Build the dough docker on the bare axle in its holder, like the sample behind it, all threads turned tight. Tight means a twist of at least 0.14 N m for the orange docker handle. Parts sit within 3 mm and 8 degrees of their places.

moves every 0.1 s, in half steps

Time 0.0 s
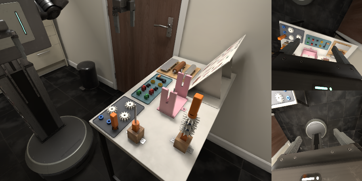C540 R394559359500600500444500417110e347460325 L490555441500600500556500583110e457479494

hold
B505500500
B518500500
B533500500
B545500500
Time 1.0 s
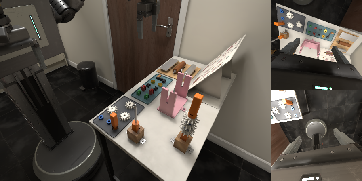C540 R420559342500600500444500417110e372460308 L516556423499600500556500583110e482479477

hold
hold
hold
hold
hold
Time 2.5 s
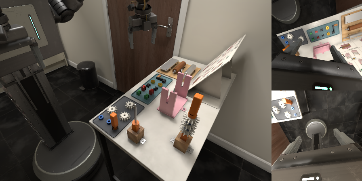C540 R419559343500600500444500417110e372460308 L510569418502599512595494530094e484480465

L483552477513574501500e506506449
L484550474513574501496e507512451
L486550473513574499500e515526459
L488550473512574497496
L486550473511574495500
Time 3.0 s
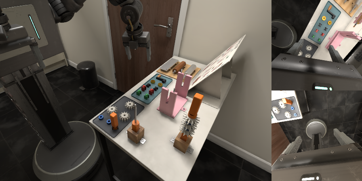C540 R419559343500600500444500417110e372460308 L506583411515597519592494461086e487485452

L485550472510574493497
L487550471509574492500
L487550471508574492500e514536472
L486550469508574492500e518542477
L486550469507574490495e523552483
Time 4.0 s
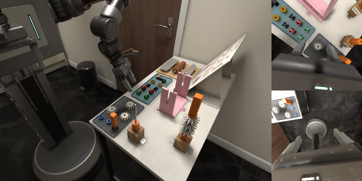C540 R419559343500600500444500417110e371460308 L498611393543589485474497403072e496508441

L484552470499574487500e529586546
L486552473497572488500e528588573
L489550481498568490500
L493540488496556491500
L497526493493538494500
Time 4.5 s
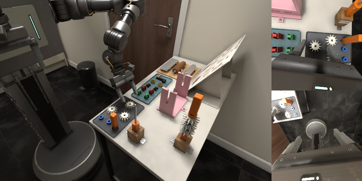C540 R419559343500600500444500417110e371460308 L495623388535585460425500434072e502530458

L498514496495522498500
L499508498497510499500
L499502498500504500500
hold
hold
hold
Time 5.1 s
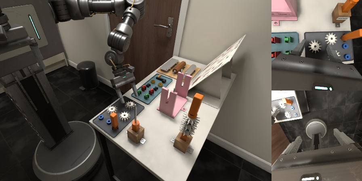C540 R419559343500600500444500417110e372460308 L495625387533584457420500440072e502534465

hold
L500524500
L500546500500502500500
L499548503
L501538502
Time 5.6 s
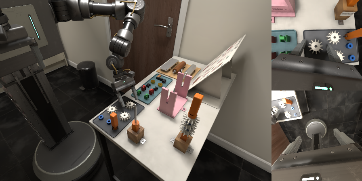C540 R419559343500600500444500417110e371460308 L495632387532584456419500441072e502540465

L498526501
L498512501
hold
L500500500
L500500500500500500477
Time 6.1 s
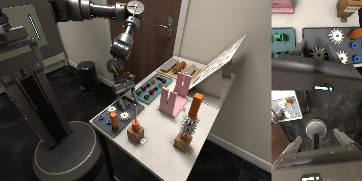C540 R419559343500600500444500417110e372460308 L495636388532584456419500441072e502543466

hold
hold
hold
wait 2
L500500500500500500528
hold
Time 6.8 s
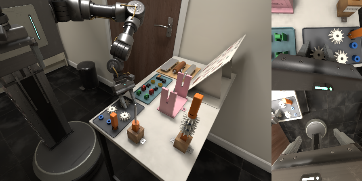C540 R419559343500600500444500417110e372460308 L495636388532584456419500441049e502543466

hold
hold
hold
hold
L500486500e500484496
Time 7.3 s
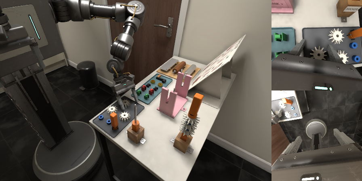C540 R419559343500600500444500417110e372460308 L495636388532584456419500441077e502543466

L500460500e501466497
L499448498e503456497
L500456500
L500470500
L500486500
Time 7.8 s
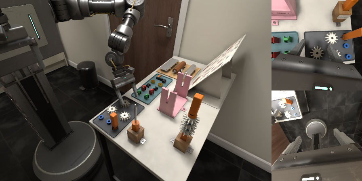C540 R419559343500600500444500417110e372460308 L495626388532584456419500441077e502535465

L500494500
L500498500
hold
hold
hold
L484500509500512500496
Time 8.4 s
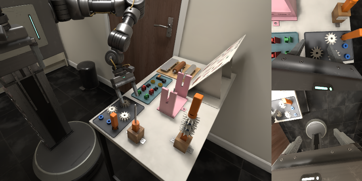C540 R419559343500600500444500417110e372460308 L495625388532584456419500441077e502534465

L468498516500524500494
L470498516498522501500
L479498511498516501500
L487500506500510500500
L493500503
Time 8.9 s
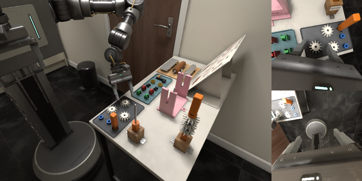C540 R419559343500600500444500417110e372460308 L489625391525584451411500455071e501536473

L496500500500502500500
hold
hold
L501500502
hold
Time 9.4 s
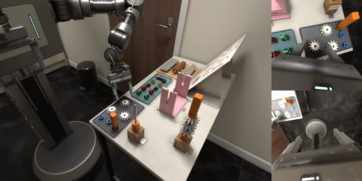C540 R419559343500600500444500417110e372460308 L488625391524584451410500456071e501536474

hold
L500524500
L501546502500502500500
L501550502e497534499
L503538501e497526499
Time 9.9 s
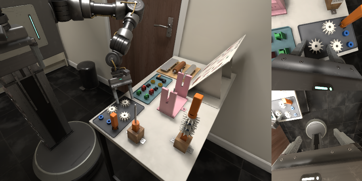C540 R419559343500600500444500417110e372460308 L488632391524584451410500456071e501542474

L500524500
L497512499
hold
L500500500
L500500500500500500478
L500500500
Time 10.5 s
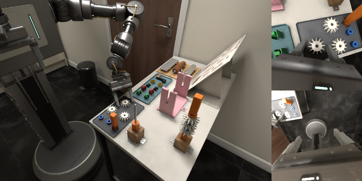C540 R419559343500600500444500417110e372460308 L488636391524584451410500456071e501545474

hold
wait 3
L500500500500500500494
hold
hold
L499472498500498500500
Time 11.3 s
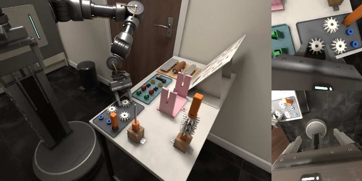C540 R419559343500600500444500417110e372460308 L488636391524584451410500456054e501545474

L501444493500496500500
L506428469500494500500
L510420443500490500500e507422422
L515420430502488499500
L515420426502488499500
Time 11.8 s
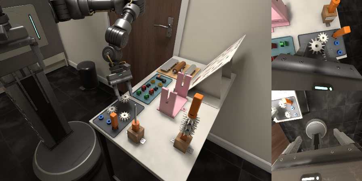C540 R419559343500600500444500417110e372460308 L490617381527584452413500450054e502528461

L514420426500490500500
L512420429500490500500
L513420431500488500500
L514422428500488500500e471432434
L514424428500490500500e470440441
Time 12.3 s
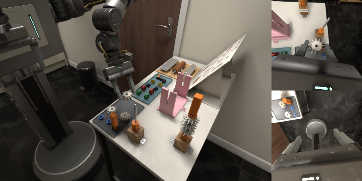C540 R419559343500600500444500417110e372460308 L494596361532584456419499441054e496510442

L512432438499492498500
L507452456499494498500
L505472476500496500500
L502486490
L502494495
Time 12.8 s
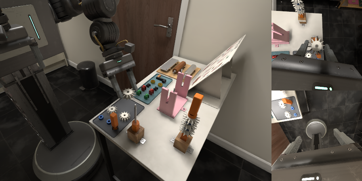C540 R419559343500600500444500417110e371460308 L496584351534584458422500437054e492503433

L501498497
hold
hold
hold
hold
L516502482
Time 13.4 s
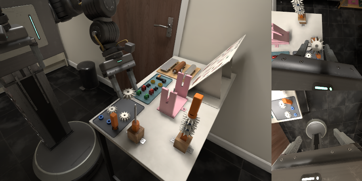C540 R419559343500600500444500417110e371460308 L496584350534584457422500437054e492503433

L530504465
L530508463
L521510473
L511514486
L503522497
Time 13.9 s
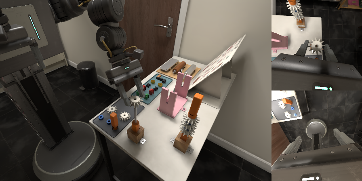C540 R419559343500600500444500417110e371460308 L503586343534584458422500437054e491506429

L500528500
L500534500
L499548498e504526489
L500566500
L500574500
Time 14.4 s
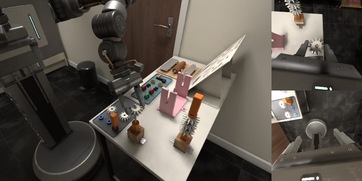C540 R419559343500600500444500417110e372460308 L503599343534584458422500437054e493514426

L501574502
L500556500
L498536501
L498518501
L500510500
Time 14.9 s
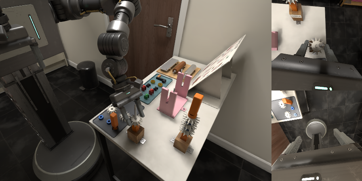C540 R419559343500600500444500417110e372460308 L503612343534584457422500437054e494524425

hold
L500500500500500500517
hold
hold
hold
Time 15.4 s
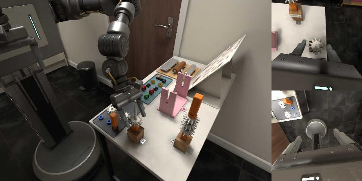C540 R419559343500600500444500417110e372460308 L503612343534584457422500437071e494524425

hold
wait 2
L495500504
L481496521
L461490541500498500491e504478518
L435488555
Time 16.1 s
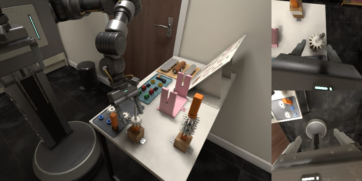C540 R419559343500600500444500417110e372460308 L498612347534584458422500437071e495522427

L414490558500496500477
L402498550500494500500
L401512537502492499491
L421542524502492499500e468514427
L446566517500492500500
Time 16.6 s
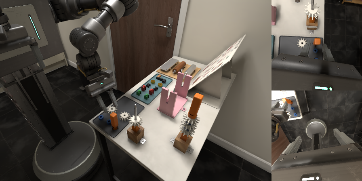C540 R419559343500600500444500417110e372460308 L475614359537584459426500433040e490520417

L472562510
L492542506500498500500
L501522502500498500500
L500510500
hold
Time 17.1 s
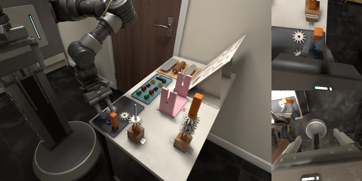C540 R419559343500600500444500417110e372460308 L471624361538584460428500430040e489529412

hold
L500500500
hold
hold
hold
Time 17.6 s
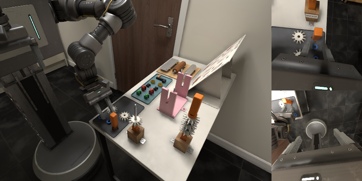C540 R419559343500600500444500417110e372460308 L471625360538584460428500431040e489529412

L498524501
L499546503
L501550502
L503540501
L500526500
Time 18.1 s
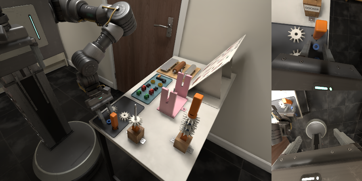C540 R419559343500600500444500417110e372460308 L471633361538584461428500431040e489538413

L498512501
hold
hold
L500500500500500500478
hold
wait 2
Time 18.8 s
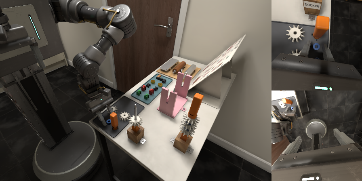C540 R419559343500600500444500417110e372460308 L471636361538584460428500431040e489540413

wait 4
L500500500500500500494
hold
hold
L500472500
L500440500e497444497
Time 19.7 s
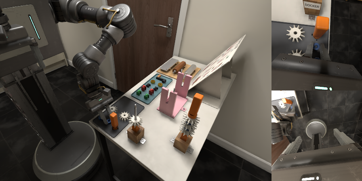C540 R419559343500600500444500417110e372460308 L471634361538584460428500431023e489538413

L500412500502502499500e496416500
L502396499502504499500e498406510
L511390495500504500500e501402528
L524394490500504500500e502408540
L542400481500504500500e505424552
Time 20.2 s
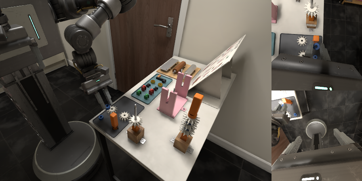C540 R419559343500600500444500417110e372460308 L474607360537584459426500433023e489514418

L557408475501504502500e511442561
L571426469501504502500e513466555
L582438462500504500500e511478545
L586454453499504498500e507492525
L580466449499504498500e502500505
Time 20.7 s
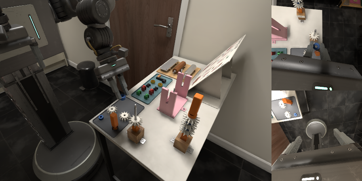C540 R419559343500600500444500417110e372460308 L493588350535584459423500436023e491504430

L559482456e499504494
L534492468498502501500
L516500482
L507500490
hold
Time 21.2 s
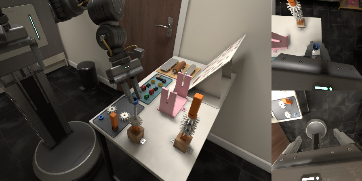C540 R419559343500600500444500417110e372460308 L503585342534584457422499437023e491506428

hold
hold
hold
hold
L500510500
L500520500
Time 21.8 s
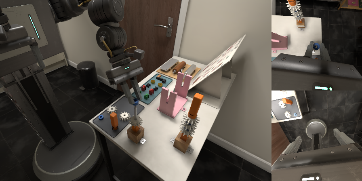C540 R419559343500600500444500417110e372460308 L503587342534584458422499437023e491506428

L500528500
L500530500
L500538500
L498550501
L500560500
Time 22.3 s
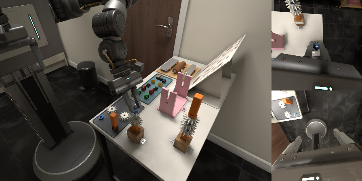C540 R419559343500600500444500417110e372460308 L503596342534584458422499437023e493513427

L500564500
L500548500
L498530501
L498514501e498502496
L499508503e498498496
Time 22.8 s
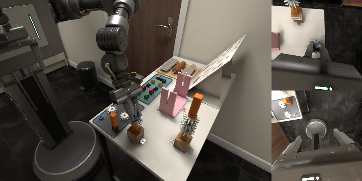C540 R419559343500600500444500417110e372460308 L503607342534584457422500437023e494520425

L500502500e499500498
L500500500500500500515
hold
hold
hold
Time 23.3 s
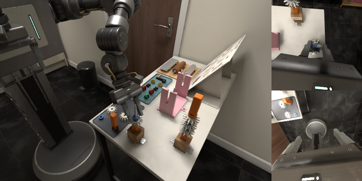C540 R419559343500600500444500417110e371460308 L503607342534584457422500437038e494520425

L500500500
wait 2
L485496520
L466494541500500500505
L449496562
L441504574500500500517
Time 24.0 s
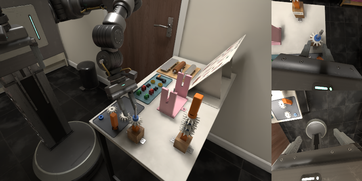C540 R419559343500600500444500417110e371460308 L496607350534584457422499437042e495519430

L437520576
L438536573502498499510e504512505
L441548570e502520495
L444554566500498500504e501532488
L448554560
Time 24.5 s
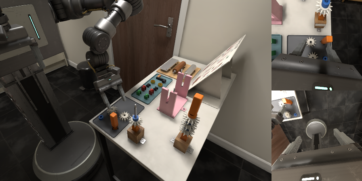C540 R419559343500600500444500417110e372460308 L480617370535584458423500436069e497523432

L453546553
L469532538
L483518521
L491510510
L495506504502500499503
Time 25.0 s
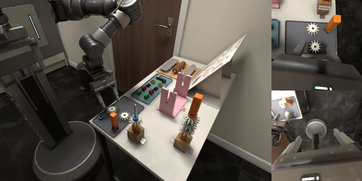C540 R419559343500600500444500417110e372460308 L472624379535584458423500436069e496530429

hold
hold
hold
hold
hold
L500522500
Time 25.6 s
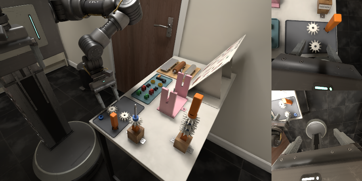C540 R419559343500600500444500417110e372460308 L472625379535584458423500436072e496530428

L500546500
L500550500
L500540500
L498524501
L498512501
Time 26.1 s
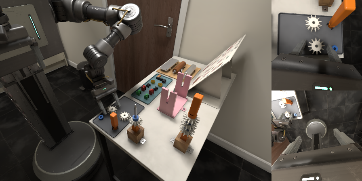C540 R419559343500600500444500417110e372460308 L472635379535584458423500436072e497541431

hold
L500502500
L500500500500500500477e499498498
L500500500e498496496
Le499498498
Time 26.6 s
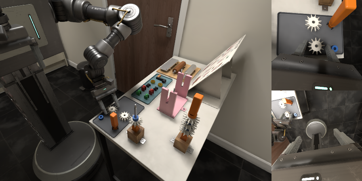C540 R419559343500600500444500417110e372460308 L472636379535584458423500436056e497542431

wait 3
L500500500500500500494
hold
hold
L500474500
L503446497
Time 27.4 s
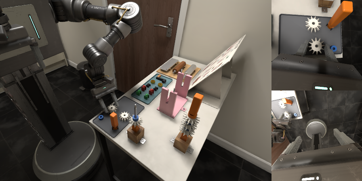C540 R419559343500600500444500417110e372460308 L472632379535584458423500436054e497540430

L514426483e497422493
Re498500501 L527414466e497412503
L534410459e496412517
L536412458e495424519
L537408455e494428520
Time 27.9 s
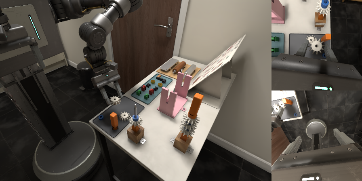C540 R419559343500600500444500417110e371460308 L480609369535584458423500436054e496518432

L538412457e492434521
L537412455498502501500e487434519
L540416452e487444515
L548426444
L553444437
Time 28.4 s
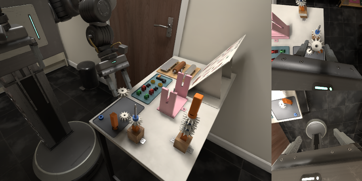C540 R419559343500600500444500417110e372460308 L492587356534584458423500437054e493503435

L555468432
L552490435
L538500453
L521504473
L509502490
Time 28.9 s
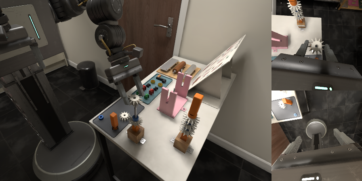C540 R419559343500600500444500417110e372460308 L502585343534584458423500437054e491505429

L503500497
L502500499
hold
hold
hold
hold
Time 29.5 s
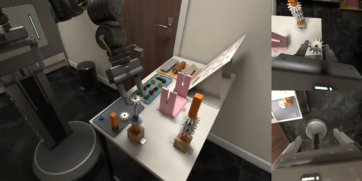C540 R419559343500600500444500417110e372460308 L503585343534584457423500437054e491505429

L498512501
L500524500
L499530498
L499532498500502500500
L500546500
